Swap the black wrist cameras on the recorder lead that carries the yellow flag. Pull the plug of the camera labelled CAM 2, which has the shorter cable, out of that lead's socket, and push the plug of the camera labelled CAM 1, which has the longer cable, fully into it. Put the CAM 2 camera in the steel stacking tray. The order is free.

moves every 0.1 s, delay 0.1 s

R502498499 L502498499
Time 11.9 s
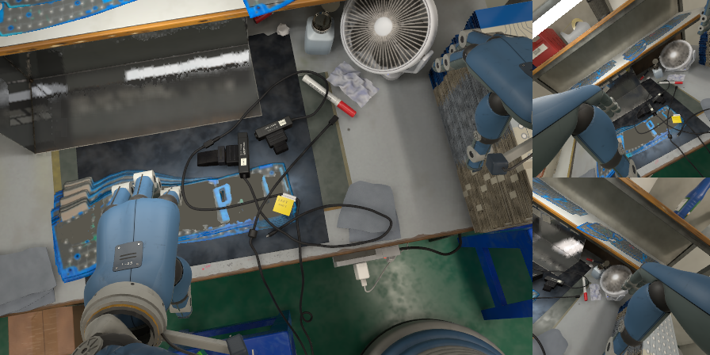C577 R586696327500600500483500599154t526483696i537667699m507668700r478668694e688580261 L465692269500600500517500401154t526517696i537333698m507332700r478331694e541553211

Li499500500m500503500
Li496500500m500531498r500517502
L501498499i493500499m501569477r500566490
Li492500499m503585440r502593454
Li494500499m503561433r504578417
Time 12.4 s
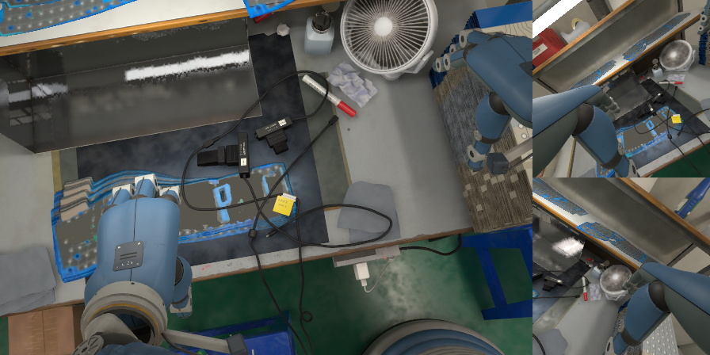C577 R586696327500600500483500599154t526483696i537667699m507668700r478668694e688580261 L465692269500600500517500401140t526517696i533334698m507370695r478359695e542553211

Lm503525453r504535427
Li499500500m501506482
Lm500502490
Lm500500493
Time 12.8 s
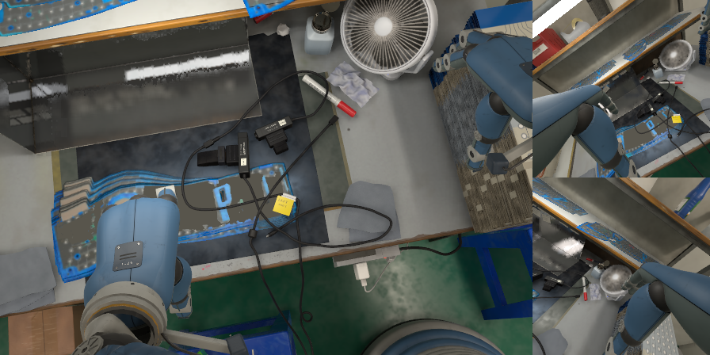C577 R586696327500600500483500599154t526483696i537667699m507668700r478668694e688580261 L465692269500600500517500401110t527518696i527333697m511430627r482436609e542553211

Lr500500499
hold
Ri499500500m500496500
Ri496500500m500469496r500480502
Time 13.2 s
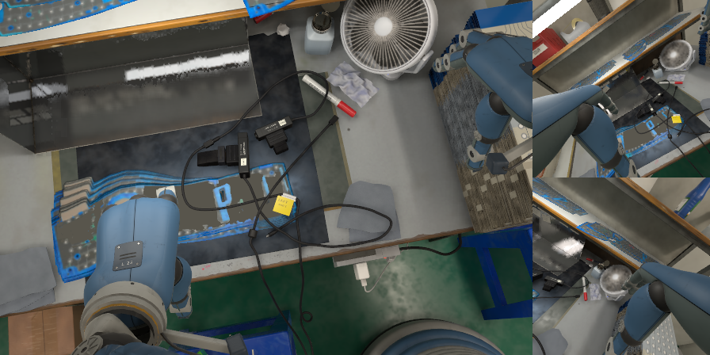C577 R586696327500600500483500599154t526483696i537667698m507667700r478668694e688580261 L465692269500600500517500401110t527518696i527333698m511430620r482436607e541553211

Ri493500499m501425472r500439490
Ri491500499m503414435r502404449
Rm503442430r504422422
R501499499m503479453r503463433
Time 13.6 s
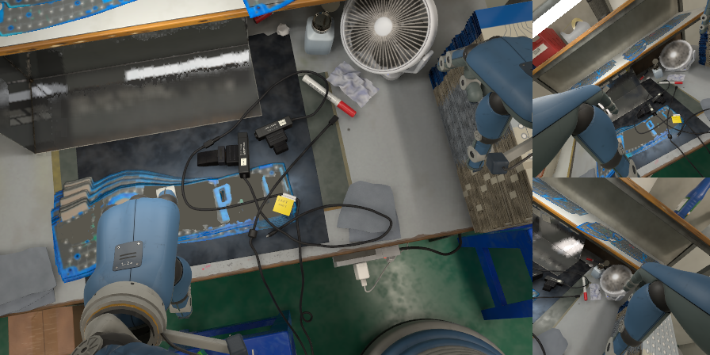C577 R586696327500600500483500599112t526483696i527667697m510574638r480570645e688580261 L465692269500600500517500401110t527518696i527333698m511430620r482436607e541553211

hold
Rm500499494r501498489
Rr500501493
Rm500500499
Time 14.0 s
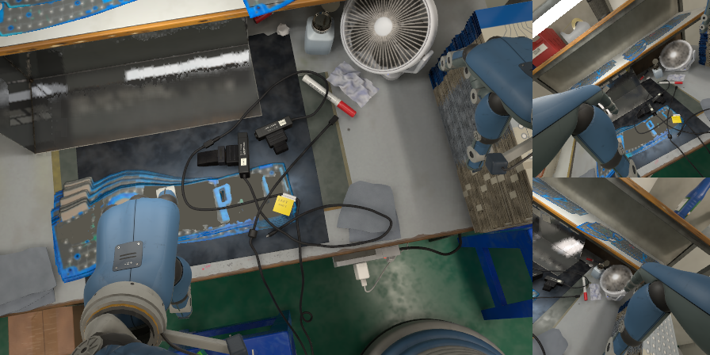C577 R586696327500600500483500599110t526482696i527667697m511570620r482562611e687580261 L465692269500600500517500401110t527518696i527333698m511430620r482436607e541553211

Rt500502501i500493502 Lt500498501i499506502
R495496498500499502500t500510502i500483502 L500499503501497500500t500490502i499518502
R486493498501496503500t500511502i500482502 L499501509501494500500t500489502i500518502
R473490498501493506500t500511501i500487500 L497503517502488499500t500489501i500512500
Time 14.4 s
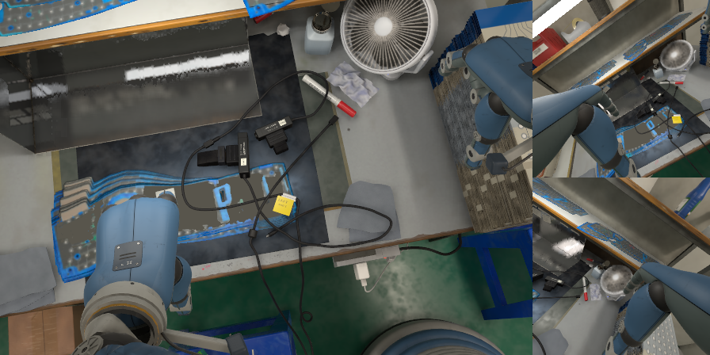C577 R585696327499600500482500598097t527489698i527653700m511570620r481564607e688580261 L465692269500600500518500402097t527511698i526347700m511430620r482436607e541553211

R462487498502491507500t500511500i500489500 L495505524502484499500t500489500i500510500
R452485498502489510500t500510500i500489500 L494506530503480498500t500490500i500511500
R447482498502488511500t500510500i500488500 L493506534504478499500t500490500i500511500
R444481498502487512500t500510500i500489500 L493507535504477499500t500490500i500510500
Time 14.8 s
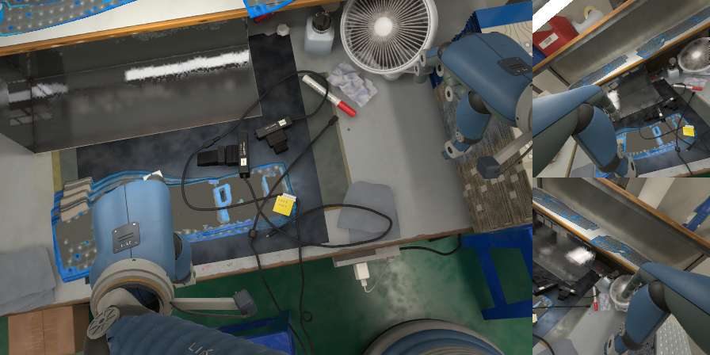C577 R571692327492600501472497596076t527503698i527638700m511570620r481564607e685582262 L463695278503600502536501407076t527497698i527362700m511430620r482436607e544556215

R444481498503487512500t500510500i500488500 L493507535505477499500t500490500i500511500
R443481498503487513500t500509500i500488495 L492507535505477499500t500491500i500511500
R443482498503487513500t500509500i502488488 L492507535505477499500t500491500i500512500
R443481498503487514500t500509500i504488480 L492507535504476499500t499491500i500512500
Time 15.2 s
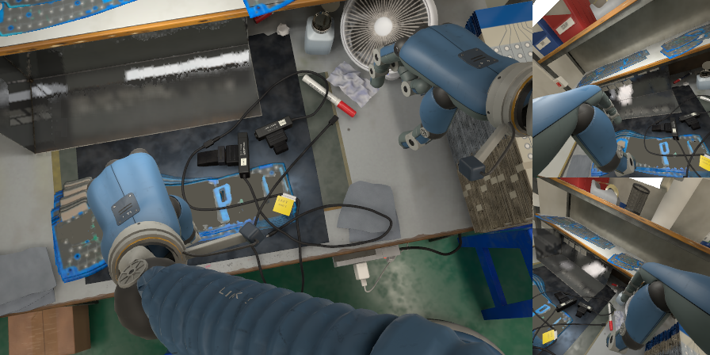C577 R548686327479598500457490590053t527516698i528619694m511570620r481564607e680590264 L459698291504600508563504422055t527484698i527377700m511430620r482436607e549562224

R444481499503487513500t500510499i503490484 L493507536504477499500t500491500i501513500
R450483499503488513500t500510495i502491492 L494506534504478500500t500490500i501513500
R458485500502491511500t501510489i501490498 L495505531504480500500t500489500i501513500
R466488499502493510500t502511484i501495500 L495504528504482500500t500489500i501507500e510528525
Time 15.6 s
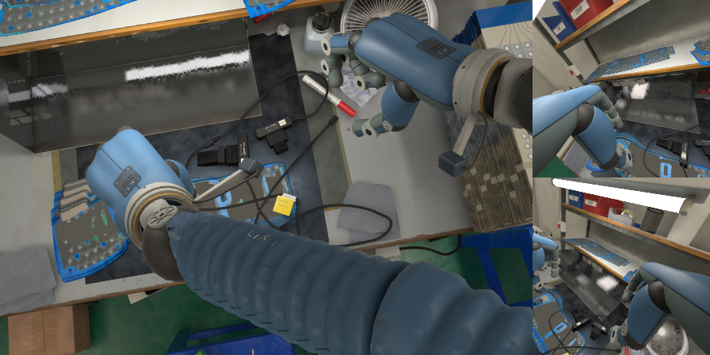C577 R532681327469595498446484583035t527528696i531607679m511570620r481564607e675597265 L457701302504599512579504439037t527474698i528391700m511430619r482436606e550566227

R474490499502494508500t502510483i501495500 L494503527504483500500t500487500i501506500e524540535
R480492499502495507500t501510488i500497500 L494503526504484500500t500486500i500504500e538554544
R488494499t500508494 L496504522503486500500t500486500e538557542
Rt500507499 L499503517502489501500t500496499i500505499
